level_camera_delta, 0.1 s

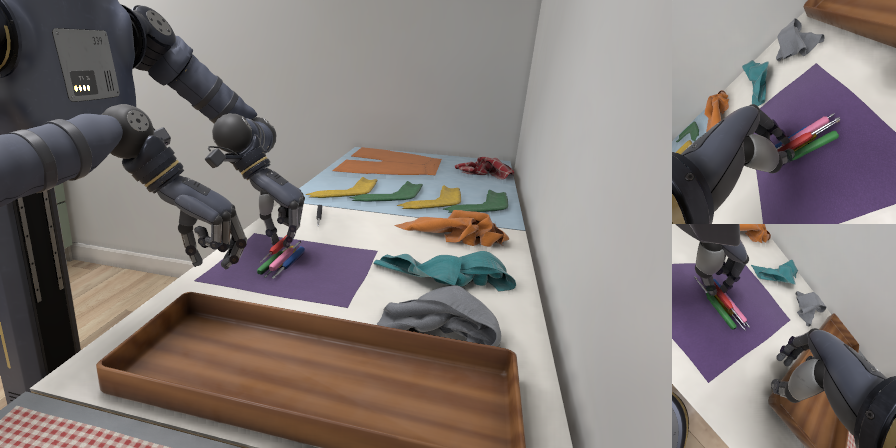R -181 318 703, 0 100 0, 100 0 6, 29, tips 15 25 125, 24 70 125, 7 69 126, -10 40 66, -22 39 60. L -93 359 887, 0 100 -1, -96 0 28, 1, tips 15 -35 124, 16 -57 125, 7 -45 63, -10 -43 56, -22 -42 51. Base. Camera 401, 1 34 94, 100 -4 0

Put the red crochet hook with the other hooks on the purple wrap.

R500500500500500500501t500500500i500500500m500499500r500500501l500500500 L501505501501501500499t501488496i502511495m500500500r500500500l500500500 B500500500
